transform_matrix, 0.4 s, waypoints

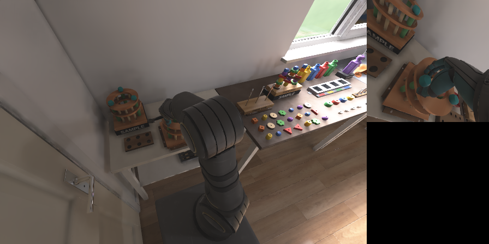R 500 38 166, -1 0 -100, 98 -21 -1, 39, tips 12 14 104, 20 65 105, 5 65 105. Base. Camera 12 133 743, 61 -22 -76, -34 -94 0
matrix: 0.205 0.979 -0.007 0.500 0.979 -0.205 0.001 0.038 -0.001 -0.007 -1.000 0.166; gripper: 0.039; thumb: 0.012 0.014 0.104; index: 0.020 0.065 0.105; middle: 0.005 0.065 0.105
base: 0.000 0.000 0.000

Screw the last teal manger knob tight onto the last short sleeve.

matrix: -0.329 0.944 -0.004 0.501 0.944 0.329 0.001 0.037 0.002 -0.004 -1.000 0.167; thumb: 0.012 0.013 0.105
